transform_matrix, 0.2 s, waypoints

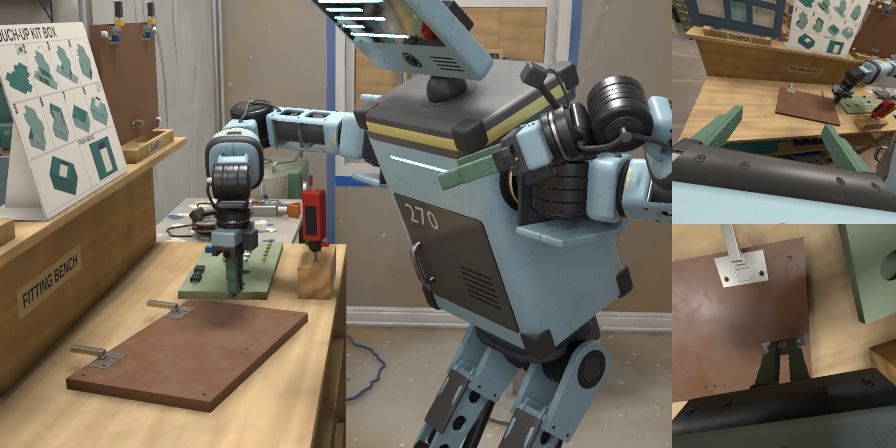R 385 -290 75, 0 0 -100, -70 -72 1, 13. L 330 331 397, 61 -69 -39, -75 -66 -1, 110. Base. Camera 1011 1200 600, -48 -84 -24, -87 50 0
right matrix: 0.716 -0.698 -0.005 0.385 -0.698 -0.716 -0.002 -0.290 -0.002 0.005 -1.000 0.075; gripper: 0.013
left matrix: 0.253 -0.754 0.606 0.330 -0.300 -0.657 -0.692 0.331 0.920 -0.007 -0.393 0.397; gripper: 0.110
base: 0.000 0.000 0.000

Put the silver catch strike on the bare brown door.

right matrix: 0.745 -0.668 -0.001 0.401 -0.668 -0.745 -0.003 -0.241 0.002 0.003 -1.000 0.075; gripper: 0.000
left matrix: 0.255 -0.754 0.605 0.329 -0.298 -0.656 -0.693 0.331 0.920 -0.004 -0.392 0.398
